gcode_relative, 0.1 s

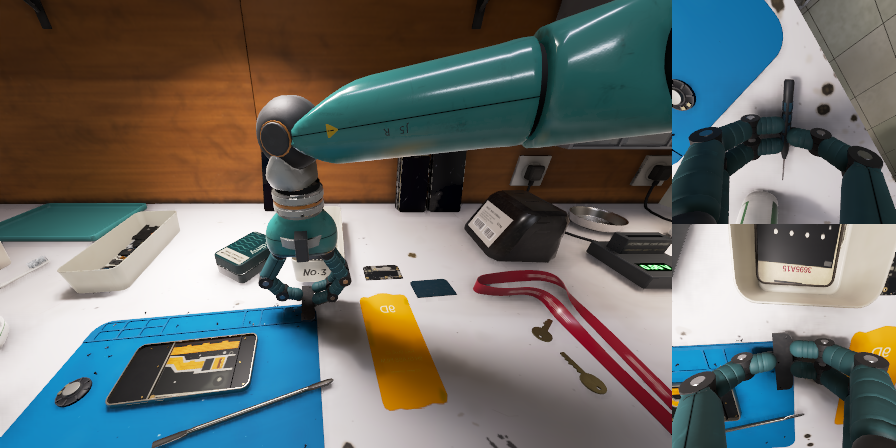R 474 38 772, 1 -2 -100, 11 -99 2, 12, tips 0 -16 130, 12 14 131, -12 14 131. L 298 374 756, 2 -1 -100, -76 65 -2, 2, tips 0 11 130, 12 -8 131, -12 -8 131. Base. Head -1 29. Camera 199 -1 1047, 88 -1 -48, -1 -100 0

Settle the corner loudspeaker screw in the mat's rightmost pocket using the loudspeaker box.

T1 G91 G1 X-0.1 Y1.0 Z1.4 A0.0 B-0.7 C2.8 S0.0
T2 G91 G1 X0.0 Y0.0 Z0.0 A0.0 B0.0 C0.0 S0.1
